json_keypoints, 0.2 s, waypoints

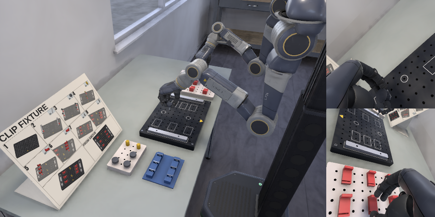R 407 -265 82, 0 0 -100, 50 87 0, 25, tips 15 27 124, 24 66 125, 7 67 125, -10 40 66, -22 39 60. L 468 131 94, 0 0 -100, -99 14 0, 18, tips 15 -30 124, 24 -62 125, 6 -63 125, -10 -43 56, -22 -42 51. Base. Camera 196 962 709, 28 -76 -59, -94 -35 1
{"right": {"points": [407.1, -265.4, 201.6, 395.8, -284.5, 81.6, 418.2, -245.8, 81.7], "thumb": [15.1, 26.9, 124.1], "index": [23.7, 66.4, 125.1], "middle": [6.8, 67.0, 124.9], "ring": [-10.0, 40.0, 65.9], "little": [-21.6, 38.7, 59.7]}, "left": {"points": [467.9, 130.2, 214.2, 449.6, 133.1, 94.2, 487.0, 128.0, 94.3], "thumb": [15.1, -29.6, 124.3], "index": [23.6, -62.2, 125.0], "middle": [6.3, -62.6, 125.2], "ring": [-10.1, -43.3, 55.6], "little": [-21.8, -41.5, 50.8]}, "base": [0.0, 0.0, 0.000]}

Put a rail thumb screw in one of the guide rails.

{"right": {"points": [407.1, -265.2, 201.7, 395.7, -284.5, 81.7, 418.3, -245.4, 81.7], "thumb": [15.0, 27.1, 124.1], "index": [23.8, 66.4, 125.9], "middle": [6.8, 66.4, 125.0], "ring": [-10.0, 39.9, 66.0], "little": [-21.4, 38.6, 59.7]}, "left": {"points": [448.0, 83.5, 213.7, 437.7, 86.2, 93.6, 459.5, 79.4, 93.7], "thumb": [17.2, -50.3, 117.8], "index": [21.8, -51.8, 121.4], "middle": [5.9, -52.1, 121.0], "ring": [-10.2, -43.6, 55.3], "little": [-21.4, -41.5, 50.8]}, "base": [0.1, 0.0, 0.000]}
